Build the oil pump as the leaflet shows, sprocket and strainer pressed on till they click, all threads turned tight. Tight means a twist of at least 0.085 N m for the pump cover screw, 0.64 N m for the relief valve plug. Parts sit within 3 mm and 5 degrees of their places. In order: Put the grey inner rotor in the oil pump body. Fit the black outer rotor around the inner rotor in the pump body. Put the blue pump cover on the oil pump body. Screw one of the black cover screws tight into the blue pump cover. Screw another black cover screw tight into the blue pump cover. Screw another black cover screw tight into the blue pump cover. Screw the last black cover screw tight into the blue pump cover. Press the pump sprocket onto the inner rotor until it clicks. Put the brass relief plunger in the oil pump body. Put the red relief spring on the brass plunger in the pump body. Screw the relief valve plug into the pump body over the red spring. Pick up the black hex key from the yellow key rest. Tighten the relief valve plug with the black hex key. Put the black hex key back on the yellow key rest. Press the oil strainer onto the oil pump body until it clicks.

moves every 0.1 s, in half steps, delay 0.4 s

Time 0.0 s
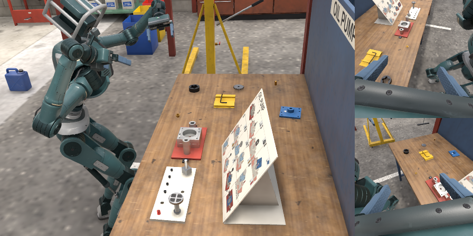C530 R429630582554556563583474451110e365666537 L465649703504556418401516505110e413667777

hold
R500494500 L500494500
R500480500e500482500 L500482500e500482500
R500464500e498464501 L500464500e500464500
R500454500e500454500 L500454500e500454500
R500454500e502454499 L500454500e502454499
R500458500e500458500 L500458500e500458500
R500468500e495466503 L500468500e497464502
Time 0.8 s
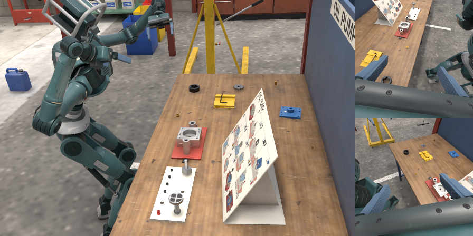C530 R429627582554555563583474451110e365664537 L465645703504556418401515505110e413665777

R500484500 L500484500
hold
hold
hold
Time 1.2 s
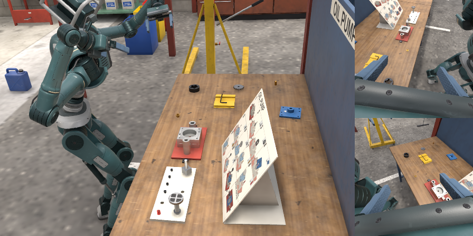C530 R429617582554556563584474452110e365654537 L465635703504556418401516505110e413655777

hold
hold
B500498499
B501495496
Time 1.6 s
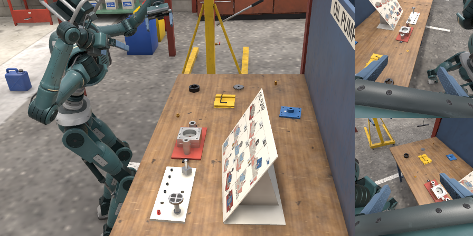C530 R429616582554556563583474451110e365651537 L465634703504556418401516505110e413652777

B502491492
B503486488
B504482484
B505479481
B506475479
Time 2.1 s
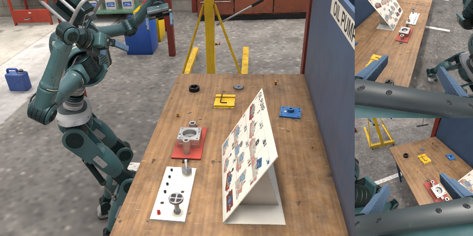C530 R429616580555556563583474451110e364651536 L465634701504556417401516506110e414652776

R500500500 B506472476
B506469473
B507467471
B507465470
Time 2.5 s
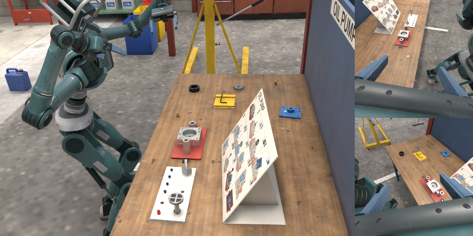C530 R429616569558556560580474447110e362651530 L471634688500556417402516511110e423652767

B507464469
B507463468
B508463468
B508463468
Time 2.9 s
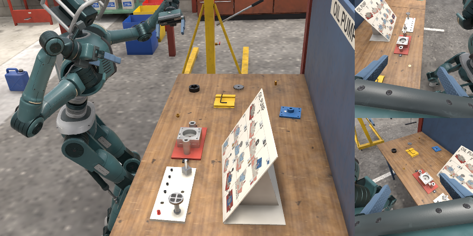C530 R427616551563556555576474440110e357651518 L479634666493556418403516519110e437652749

B507463469
B507464470
B507466470
B507468472
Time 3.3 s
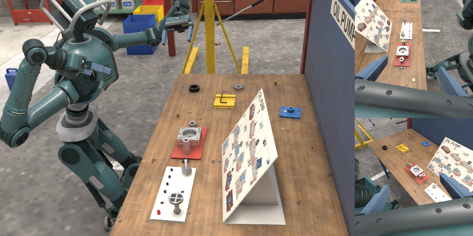C530 R423616529568556548569474433110e350651504 L486634639484556419406516529110e452652726

B506470475
B506473477
B505477479
B504480482
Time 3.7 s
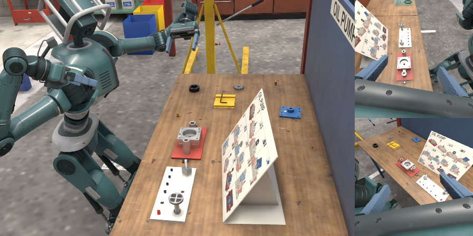C530 R417616510572555542563474427110e342651491 L490634613477556421409515538110e465652703

B503484486
B503488490
B502492494
B501496497
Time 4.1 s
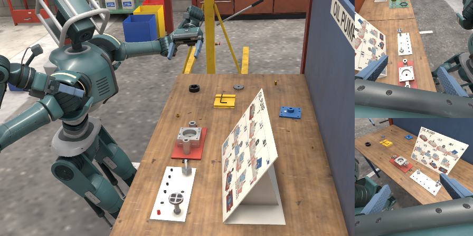C530 R411616496575555537557474422110e335651482 L492634594471556423412515544110e473652684

hold
hold
hold
hold
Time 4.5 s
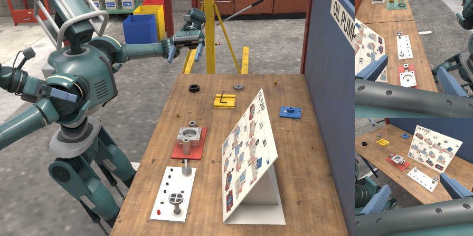C530 R409616490576556535555474421110e331651477 L492634586469556423413515546110e476652675

hold
hold
L505502497499498498500
L509504491498496497500
L514506485497496492500
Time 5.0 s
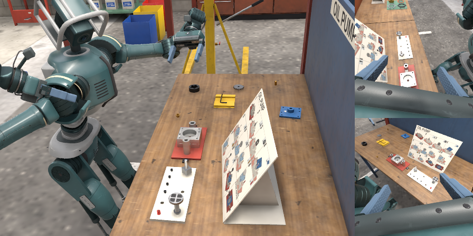C530 R408616490576556535555474421110e331651477 L492634586469556423413516546110e476652675

L521508481495494489500
L527510476494490487500
L532512473493488483500
L537512472491488480500
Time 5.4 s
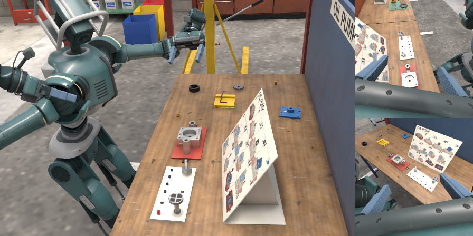C530 R408616490576556535555474421110e331651477 L493635585472556422412518545110e476653675

L541512469490486475500
L546510465489484474500
L551506464487484468500
L552504463486484463500
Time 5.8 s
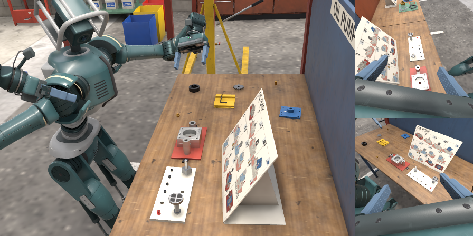C530 R408616490576556535555474421110e331651477 L499637579484555418412530537110e476654673

L551502464487486460500
L551496464485486454500
L548488467484484450500
L541480469485486447500
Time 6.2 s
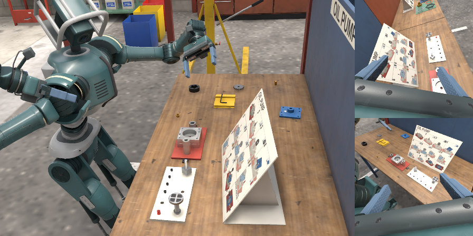C530 R408616490576556535555474421110e331651477 L510639572506548412418552523110e476657672

L535474470486488442500
L527466472487488436500
L518460473491490431500
L511456478494490429500
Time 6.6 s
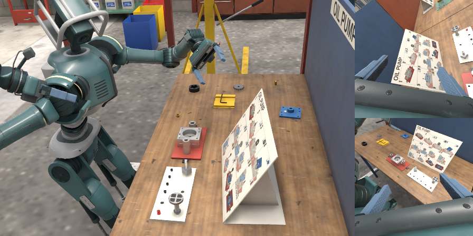C530 R408616490576556535555474421110e331651477 L521638564530531410440580508110e476662669

L502454479499488425500
L492452479504488422500e502506482
L483452475507488419500e504498485
L473452472511488414500e506496484
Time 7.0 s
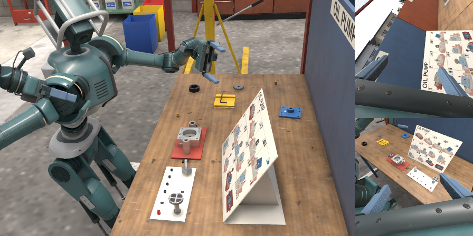C530 R408616490576556535555474421110e331651477 L526630558546504411486599498110e476667665

L461456469512490413500e506496481
L449462465514490412500e505496479
L435472463516492411500e503498481
L425482460516494411500e503498481
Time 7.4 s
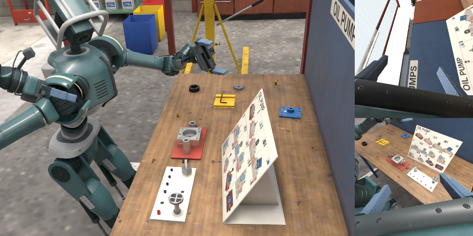C530 R408616490576556535555474421110e331651477 L523619552548478415546589502110e476669661

L420494459516496411500
L413508456517498410500
L409520454519498409500
L410536455519500409500e503496481
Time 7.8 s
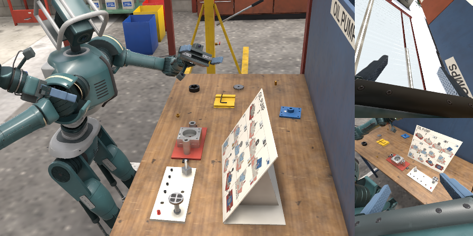C530 R408616490576556535555474421110e331651477 L511612544531460414591539514110e477668657

L413552456519502409500
L419568457521502407500
L426576461520504410500e503492481
L437582466522506413500e502496482
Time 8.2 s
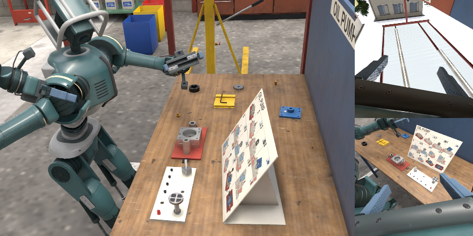C530 R408616490576556535555474421110e331651477 L491614534503459409594469517110e478666653

L451590471522506416500e502496482
L461594476522506416500e503494483
L475594481523506421500e502494486
L485592486520506425500e502492486
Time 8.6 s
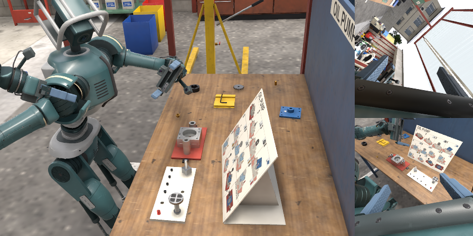C530 R408616490576556535555474421110e331651477 L474630525478481404552415505110e479666649

L496588491520506427500e501494487
L507584495522506431500e501494487
L516576499522504433500e501496487
L523568501521504436500e501494484
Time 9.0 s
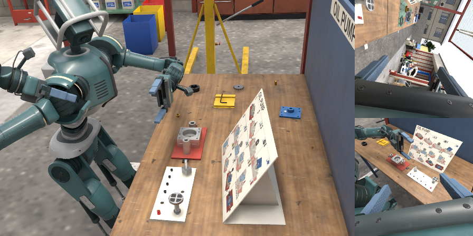C530 R408616490576556535555474421110e331651477 L466651520472514405491401488110e479665645

L528560502520504442500e501494487
L532552504520504445500e501494487
L532542504519504450500e501494487
L533536506517502454500e500496490
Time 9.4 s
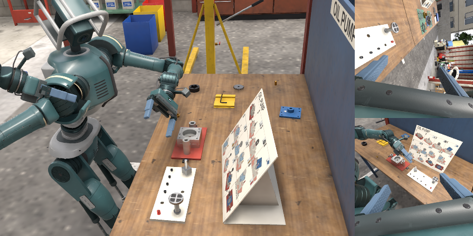C530 R408616490576556535555474421110e331651477 L468668520483541411442422476110e479664642

L532528507515500458500e500498493
L530522508514500464500e500498493
L529518507514502468500e500498493
L526514506512500472500e500496493
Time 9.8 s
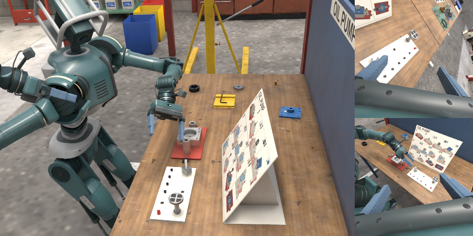C530 R408616490576556535555474421110e331651477 L475679520500558418416456469110e479663639

L521510505508500477500e501496494
L518506505506500481500e500498497
L514504502505500487500e499500496
L508502501503500490500
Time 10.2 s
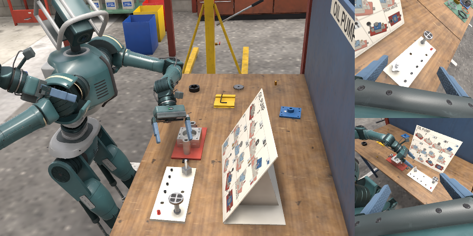C530 R408616490576556535555474421110e331651477 L482684522516563424407484467110e479662637

L504502502
L503500500500500497500
hold
hold
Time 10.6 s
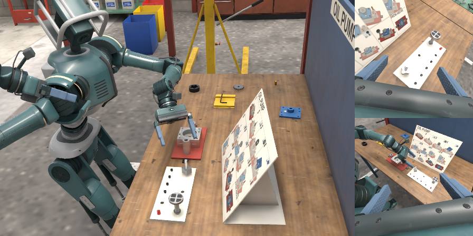C530 R408616490576556535555474421110e331651477 L485685523525564427406498466110e479662636

L500500500501500502493
L500498500
L502496499500500500480
L502500496
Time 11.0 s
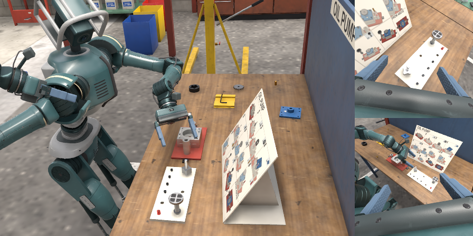C530 R408616490576556535555474421110e331651477 L486686523526564428406500466110e479662636

L504506495500500500478
L506512491
L506516488500500500477
L508518490
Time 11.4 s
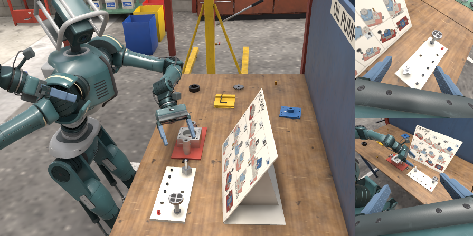C530 R408616490576556535555474421110e331651477 L486685523526565428406500466090e479661636

L506518491500498500479
L505516494
L504514495500500500492
L502516496
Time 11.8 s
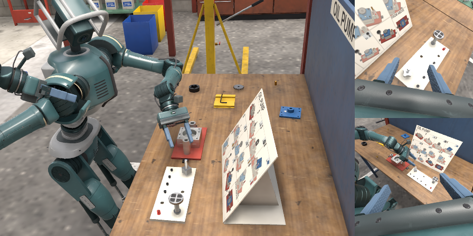C530 R408616490576556535555474421110e331651477 L487688521526565428406500466059e479662634

L500520497
L500514500
L500504500
hold
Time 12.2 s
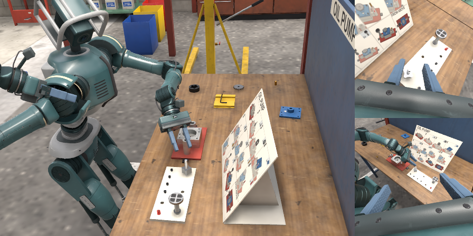C530 R408616490576556535555474421110e331651477 L488691519526565428406500466040e478664633

hold
L504516495498500501495
L509532491498500501492
L509540491
L505538494
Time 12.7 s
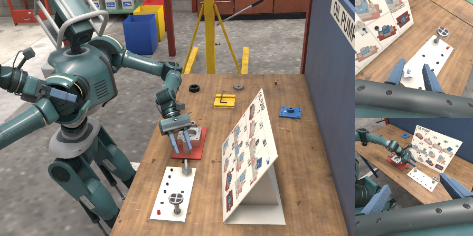C530 R408616490576556535555474421110e331651477 L489694519526565428406500466040e478666633

L503536498
L502534499
L500532500
L500528500
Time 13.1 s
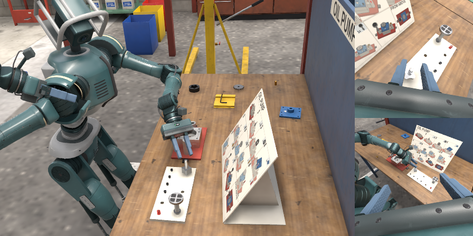C530 R408616490576556535555474421110e331651477 L490700518526564428406499466032e476669632

L500516500
L500504500
hold
L500500500500502500468
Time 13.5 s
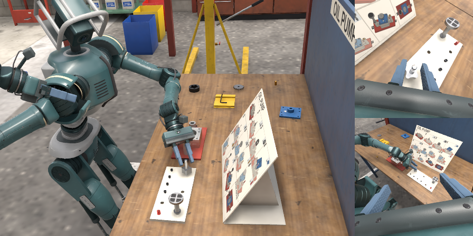C530 R408616490576556535555474421110e331651477 L490707517526564428406499466032e475673632

hold
hold
hold
hold
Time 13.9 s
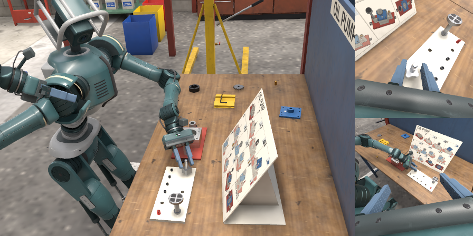C530 R408616490576556535555474421110e331651477 L490709517526564428406499466032e474674632

hold
hold
hold
L500480500
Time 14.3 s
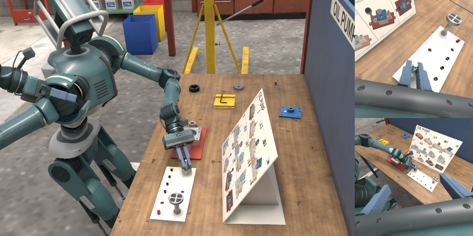C530 R408616490576556535555474421110e331651477 L490709517525564428406499467011e474673632

L501460504
L502444523
L502438545
L503434564e519464562
L503442574e516464572
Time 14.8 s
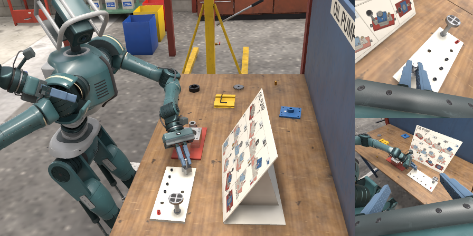C530 R409616490576556535555474421110e331651477 L490706517525564428406499467011e475673632

L506448581
L506458586
L505470591
L506488596
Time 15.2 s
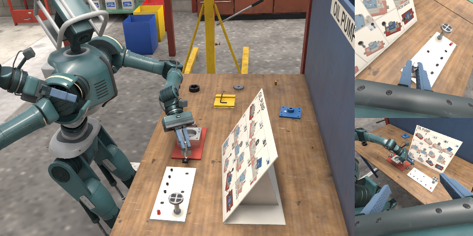C530 R409616490576555535555474421110e331651477 L491693528525564428406499467011e478666640

L508506595500502500500
L507520593e468496593
L504530583e465498583
L503536567
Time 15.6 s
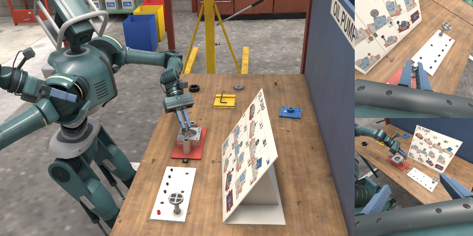C530 R408616490576555535555474421110e331651477 L492685548525564428406499467011e479661659

L504536537
L502532513
L501520502502500499500
L500506500
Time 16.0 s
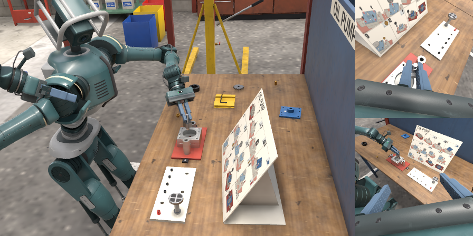C530 R408616490576555535555474421110e331652477 L494690567525564427406499467011e472661679

hold
hold
L500500500
L503504500
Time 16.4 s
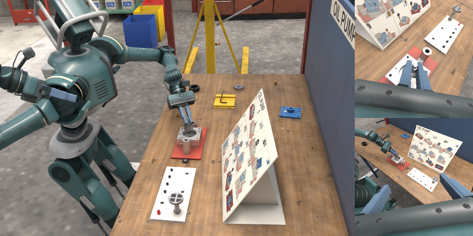C530 R408616490576556535555474421110e331651477 L494696570525564428405500468011e469664684

L503508500498500501500
L501510502
L502510503
L504508502
L503508500
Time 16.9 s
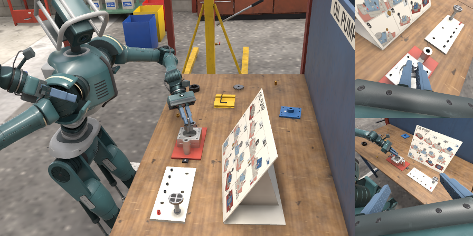C530 R408616490576556535555474421110e331651477 L494696570525564428405500468011e469664684

L500510500
L498510501
L500510500
L500508500
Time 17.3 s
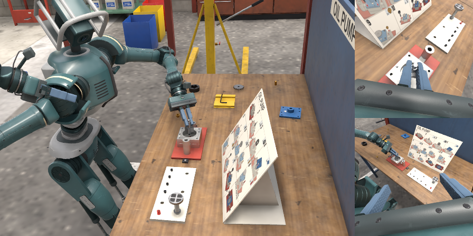C530 R408616490576556535555474421110e331651477 L495699571524564427405499468011e468665684

L500504500
L500502500
L500504500
hold
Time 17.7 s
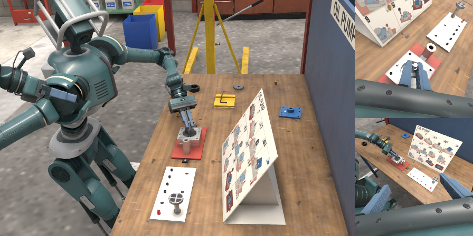C530 R408616490576556535555474421110e331651477 L495701570524564427405499468011e468666684

L498502501
L498504501
L500508500
L500510500
